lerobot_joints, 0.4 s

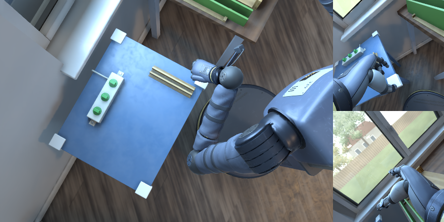R joints 4 30 -7 131 32 -36 85, 526 -139 328, 45 89 -10, 89 -44 13, 96, tips 15 -12 123, 21 106 124, 4 106 125, -13 107 122, -28 104 102. L joints 3 24 -42 137 -8 -108 70, 349 129 72, -7 -13 -99, -90 -42 11, 39, tips 15 -10 125, 15 -84 126, 7 -43 74, -10 -40 66, -21 -39 60. Torso joints 700. Base. Camera 228 411 1210, 8 -7 -99, -60 -80 1
{"right_j1.pos": 4.4, "right_j2.pos": 29.8, "right_j3.pos": -7.1, "right_j4.pos": 130.7, "right_j5.pos": 32.2, "right_j6.pos": -35.7, "right_j7.pos": 85.2, "right_grip.pos": 100, "right_thumb_x.pos": 14.9, "right_thumb_y.pos": -12.0, "right_thumb_z.pos": 123.1, "right_index_x.pos": 21.1, "right_index_y.pos": 105.6, "right_index_z.pos": 124.2, "right_middle_x.pos": 3.9, "right_middle_y.pos": 106.3, "right_middle_z.pos": 125.3, "right_ring_x.pos": -12.5, "right_ring_y.pos": 106.7, "right_ring_z.pos": 121.6, "right_little_x.pos": -28.2, "right_little_y.pos": 104.4, "right_little_z.pos": 102.2, "left_j1.pos": 2.5, "left_j2.pos": 24.3, "left_j3.pos": -41.6, "left_j4.pos": 137.1, "left_j5.pos": -7.9, "left_j6.pos": -107.6, "left_j7.pos": 69.7, "left_grip.pos": 41, "left_thumb_x.pos": 14.6, "left_thumb_y.pos": -9.8, "left_thumb_z.pos": 124.6, "left_index_x.pos": 15.2, "left_index_y.pos": -84.1, "left_index_z.pos": 125.9, "left_middle_x.pos": 6.6, "left_middle_y.pos": -43.4, "left_middle_z.pos": 74.0, "left_ring_x.pos": -9.8, "left_ring_y.pos": -40.0, "left_ring_z.pos": 65.8, "left_little_x.pos": -21.1, "left_little_y.pos": -38.6, "left_little_z.pos": 59.7, "t1.pos": 700.0, "forward.pos": 0.0, "left.pos": 0.0, "turn_left.pos": 0.0}

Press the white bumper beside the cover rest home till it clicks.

{"right_j1.pos": 4.4, "right_j2.pos": 29.9, "right_j3.pos": -7.1, "right_j4.pos": 130.7, "right_j5.pos": 32.2, "right_j6.pos": -35.7, "right_j7.pos": 85.2, "right_grip.pos": 100, "right_thumb_x.pos": 14.9, "right_thumb_y.pos": -12.0, "right_thumb_z.pos": 123.1, "right_index_x.pos": 21.1, "right_index_y.pos": 105.6, "right_index_z.pos": 124.3, "right_middle_x.pos": 3.9, "right_middle_y.pos": 106.3, "right_middle_z.pos": 125.3, "right_ring_x.pos": -12.6, "right_ring_y.pos": 106.7, "right_ring_z.pos": 121.6, "right_little_x.pos": -28.2, "right_little_y.pos": 104.3, "right_little_z.pos": 102.2, "left_j1.pos": -3.8, "left_j2.pos": 36.1, "left_j3.pos": -17.1, "left_j4.pos": 137.4, "left_j5.pos": 14.1, "left_j6.pos": -87.7, "left_j7.pos": 67.5, "left_grip.pos": 40, "left_thumb_x.pos": 15.1, "left_thumb_y.pos": -9.7, "left_thumb_z.pos": 124.6, "left_index_x.pos": 15.1, "left_index_y.pos": -83.6, "left_index_z.pos": 126.0, "left_middle_x.pos": 6.6, "left_middle_y.pos": -43.5, "left_middle_z.pos": 74.1, "left_ring_x.pos": -9.9, "left_ring_y.pos": -40.2, "left_ring_z.pos": 65.2, "left_little_x.pos": -20.8, "left_little_y.pos": -38.7, "left_little_z.pos": 59.8, "t1.pos": 700.1, "forward.pos": -0.1, "left.pos": 0.0, "turn_left.pos": 0.0}
